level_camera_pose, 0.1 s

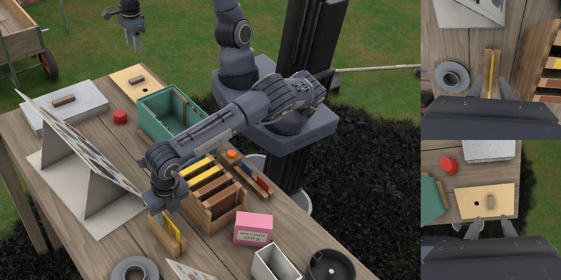R -242 866 1344, 0 100 0, -61 0 79, 45. L -73 941 650, 0 100 0, 79 0 61, 35. Base. Camera 1049, 3 71 71, 100 -4 0
R439716586500600500439500579045 L482735413500600500579500561035 B500500500

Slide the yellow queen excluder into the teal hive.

L482736413
